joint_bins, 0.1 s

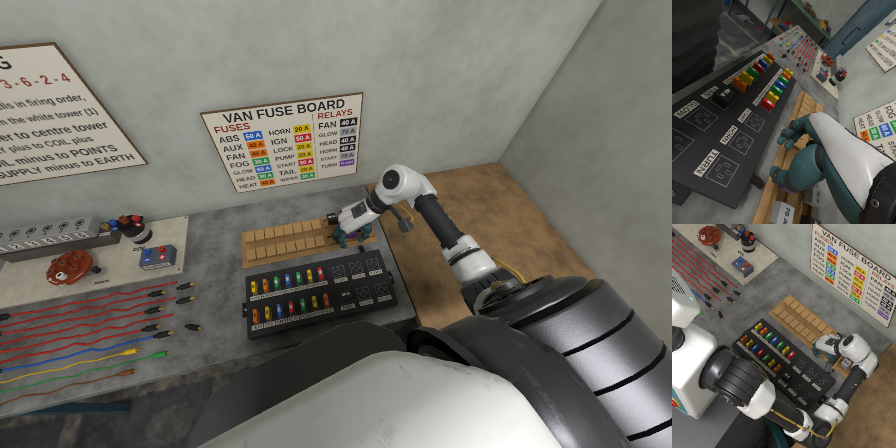R joints 7 33 85 -111 87 100, 385 -239 83, 0 0 -100, 21 98 0, 35, tips 15 22 124, 24 72 126, 7 72 126, -10 40 66, -21 39 59. Torso joints 448. Base. Head -25 55. Camera 56 -35 720, 52 -24 -82, -42 -91 0

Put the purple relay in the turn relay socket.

137 126 114 125 130 121 92 128 128 128 128 128 128 128 128 128 128 128 128 128 128 128 128 128 128 128 128 128
